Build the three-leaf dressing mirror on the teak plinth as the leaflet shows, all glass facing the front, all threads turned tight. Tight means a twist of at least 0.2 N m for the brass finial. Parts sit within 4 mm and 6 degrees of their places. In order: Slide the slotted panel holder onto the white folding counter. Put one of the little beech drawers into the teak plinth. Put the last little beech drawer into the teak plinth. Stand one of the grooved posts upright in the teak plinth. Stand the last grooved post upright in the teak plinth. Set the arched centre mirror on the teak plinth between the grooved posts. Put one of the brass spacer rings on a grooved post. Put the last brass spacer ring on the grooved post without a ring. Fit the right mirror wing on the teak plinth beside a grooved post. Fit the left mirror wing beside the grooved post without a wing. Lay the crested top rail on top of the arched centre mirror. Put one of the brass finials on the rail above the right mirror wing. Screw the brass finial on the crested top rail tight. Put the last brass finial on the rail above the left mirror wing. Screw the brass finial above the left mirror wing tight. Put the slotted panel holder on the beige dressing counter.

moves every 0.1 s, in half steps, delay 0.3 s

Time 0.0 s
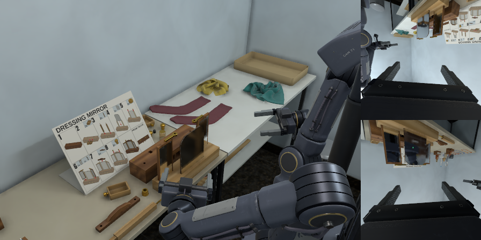C533 R573677520401512500501509400110e623603481 L504659427511516598401493512110e558604352

hold
R500494500e500494500 L500494500
R500480500e500482500 L500482500e500482500
R500464500e502466498 L500464498e502466500
R502452498e505458489 L500452498e504458500
R502446498e508456481 L502446500e508456499
R500452500e505458489 L502452500e504458500
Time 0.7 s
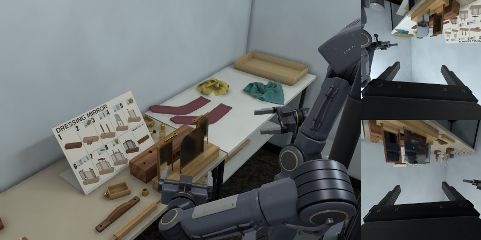C533 R573674520401512500501509400110e623601481 L503656427511516598401493512110e558603352

R500458500e502460498 L500458500e500460500
R500462500e498460504 L500462500e498460500
R500472500e488458525 L500472500e490458501
R500488500e488474525 Le490476501
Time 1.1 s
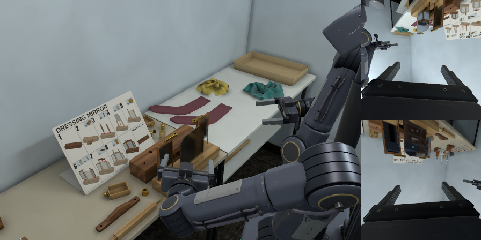C533 R573664520401512500501509400110e624592478 L504646427511516598401493512110e559593351

hold
hold
L502496498
hold
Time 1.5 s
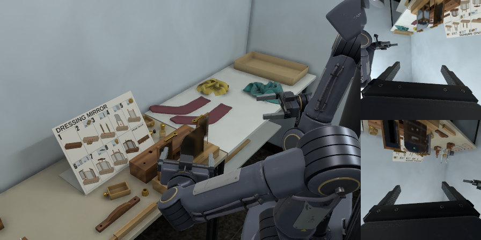C533 R573659520401512500501509400110e623584482 L503641427511516598401493512110e558586352

B500499501
B501493506
B504483514
B507471524
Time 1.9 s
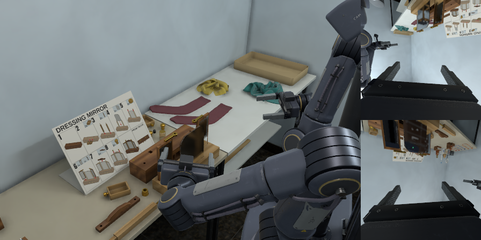C533 R573659520401512500502509400110e623585481 L504641427511516598401493512110e558586352

B509461533
B511451541
B513446545
B515440550
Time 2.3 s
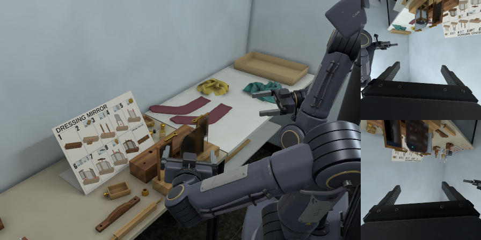C533 R569659527401512494507509401110e622585489 L505641430505516599400493506110e562586357

B516436554
B516436555
B515438553
B514443548
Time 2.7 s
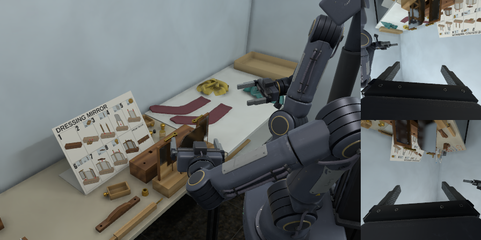C533 R558659548403512480521509403110e616585516 L508641443491516598401493492110e575586377

B513447544
B511455538
B508464531
B505475522
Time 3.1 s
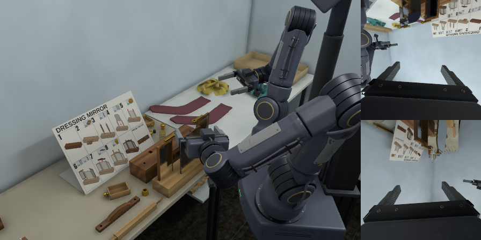C533 R543659568407512466536509407110e605585545 L510641457476516596403493477110e586586401

B503487511
hold
hold
hold
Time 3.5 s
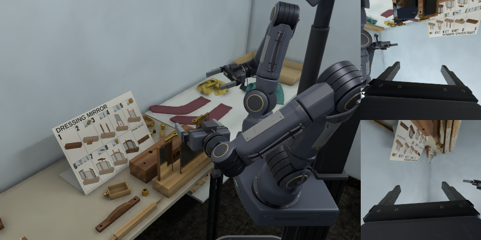C533 R533659578410512458543509410110e596585562 L509641464468516594405493469110e591586417

hold
hold
hold
hold
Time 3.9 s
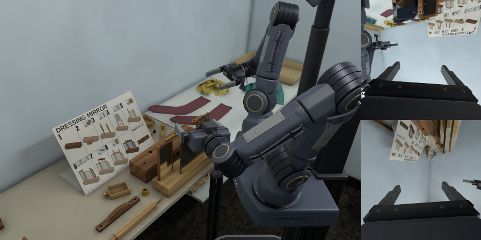C533 R533659577410512458543509410110e595585563 L509641463468516594405493469110e591586418

R524502504503500490500
R549506510508500479500
R574512513515500462500
R586518516519500446500
R577526509519500442500
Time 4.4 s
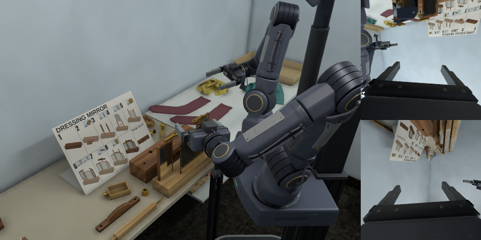C533 R535659577411515458544508410110e597585561 L509641463468516594405493469110e591586418

R556538499519500442500
R517554486518498438500
R486562477520498434500
R464564485520498432500
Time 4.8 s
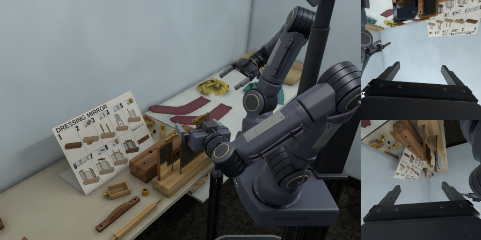C533 R552663580422550462546504411110e605585542 L510641463468516594405493469110e591586418

R454558502516498434500
R445562515510498439500
R437570518505496447500
R443586511495492470500
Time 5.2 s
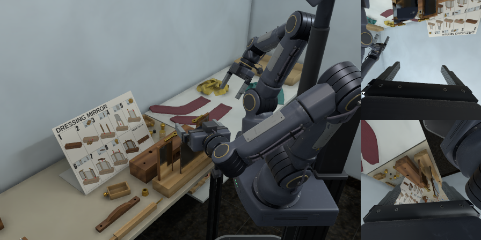C533 R551676577456585472546494411110e601585532 L510641463468516594405493469110e591586418

R452604504485488491500
R475606494475486512500
R497600486469482531500
R514582483470482541500
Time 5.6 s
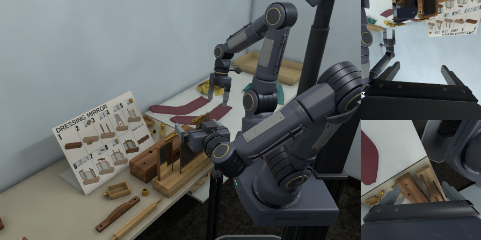C533 R538692580491596474545481413110e587583557 L509641463468516593405493469110e591586418

R522572480474482547500e488562610
R526566481479482552500e515578615
R526562479481482556500e539596619
R514562473487488553500
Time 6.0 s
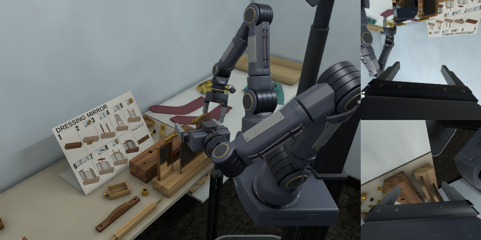C533 R536713578480586453559473424110e575592585 L509641463468516594405493469110e591586418

R499562464492494549500
R489546465497496532500
R483530469499498514500
R486514481
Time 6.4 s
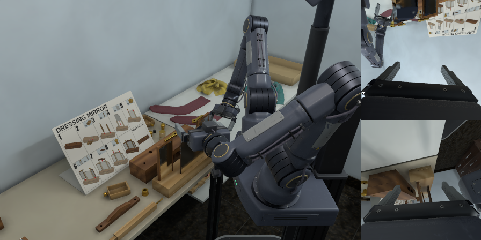C533 R541727573456566439575489435110e581612610 L509641464468516594405493469110e591586418

R495504492
hold
R502498500500500502500
hold
